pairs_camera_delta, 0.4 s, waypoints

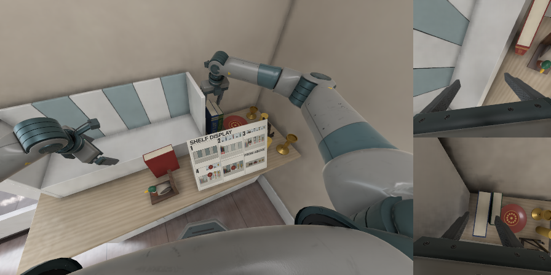R 26 -191 784, -9 40 91, 94 -27 21, 74. L -432 56 572, -19 23 95, 76 65 -1, 128. Base. Camera 1520, 0 -61 -79

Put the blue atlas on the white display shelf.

R: position x=-5 y=+22 z=+51 rotation rx=+0.5 ry=-0.3 rz=-0.4 | L: position x=+0 y=+0 z=+0 | base forward=+0 left=+0 turn_left=+0.0
